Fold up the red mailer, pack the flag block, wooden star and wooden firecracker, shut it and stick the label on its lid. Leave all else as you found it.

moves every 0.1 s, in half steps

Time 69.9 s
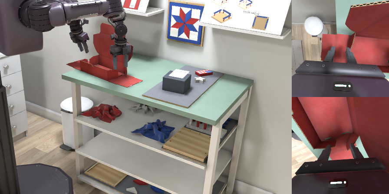C525 R468667702501600501578499563062e462570633 L409660749520595525578500438035e327580752

Re497512508 L413502554464500528500e466456502
L417514551469500524500e480460500
Re493504511 L424530547476500519500e492470499
L441554539486500512500e498496500
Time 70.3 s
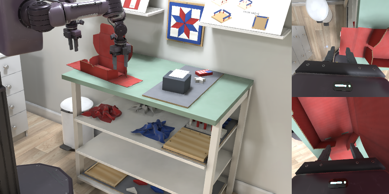C525 R468667702501600501578499563062e461570633 L391664760502600502578500437035e320571753

L460570529
L478550515
L494516503
hold
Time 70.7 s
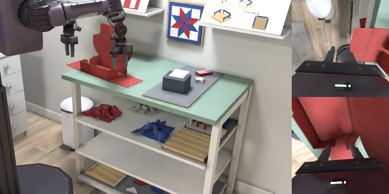C525 R468667702501600501578499562062e461569633 L386674765500600500578500437035e319574753

hold
hold
hold
hold
L502498498
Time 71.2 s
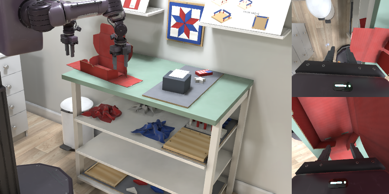C525 R468667702501600501578499562062e461569633 L386674764500600500578500437035e319574753

hold
hold
hold
L500524500
